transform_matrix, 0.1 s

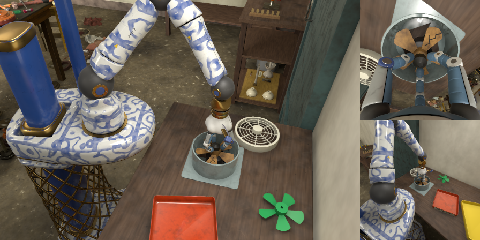R 460 2 96, 1 0 -100, -98 20 -1, 33, tips 0 -23 147, 22 13 146, -22 13 147. Base. Camera 404 -755 879, -8 74 -66, 99 10 0
matrix: -0.196 -0.981 0.007 0.460 -0.981 0.196 -0.003 0.002 0.002 -0.008 -1.000 0.096; gripper: 0.033; thumb: 0.000 -0.023 0.147; index: 0.022 0.013 0.146; middle: -0.022 0.013 0.147
base: 0.000 0.000 0.000

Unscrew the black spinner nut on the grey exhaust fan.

matrix: -0.189 -0.982 0.007 0.459 -0.982 0.189 -0.003 0.002 0.002 -0.008 -1.000 0.096; gripper: 0.025; thumb: 0.000 -0.020 0.147; index: 0.018 0.011 0.146; middle: -0.018 0.010 0.147
